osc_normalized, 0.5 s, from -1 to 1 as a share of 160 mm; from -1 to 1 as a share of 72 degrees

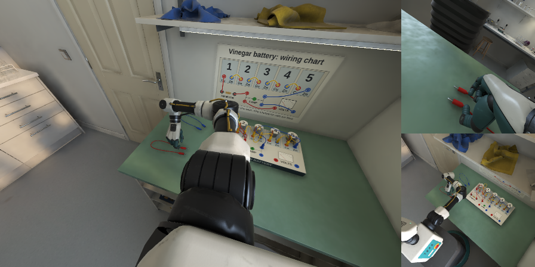R 251 -534 885, -17 0 -99, -2 100 0, 12, tips 17 28 107, 17 66 108, 6 43 74, -10 41 66, -21 39 59. Base. Head -75 45. Camera 21 -85 1484, 17 -68 -71, -97 -26 2

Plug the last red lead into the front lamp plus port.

[-0.067, -0.063, -0.183, -0.002, -0.001, 0.010, 0.75, 0.000, 0.000, 0.000, 0.000, 0.000, 0.000, 0.000, 0.000, 0.000, 0.000, 0.000, 0.000, 0.000, 0.000, 0.000, 0.000, 0.000, 0.000, 0.000, 0.000]
